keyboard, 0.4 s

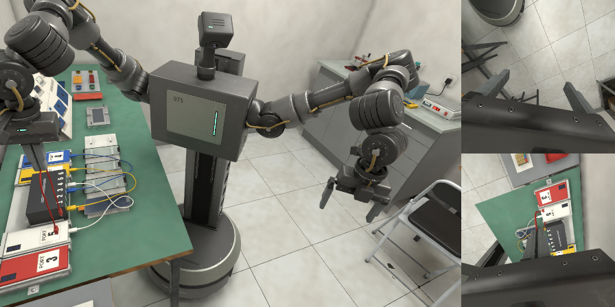R -371 437 464, 0 100 -1, -94 0 -34, 2. L 371 492 466, 0 100 0, 96 0 -27, 110. Base. Camera 765, 8 60 80, 99 -14 0

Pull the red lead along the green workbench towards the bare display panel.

R> x2
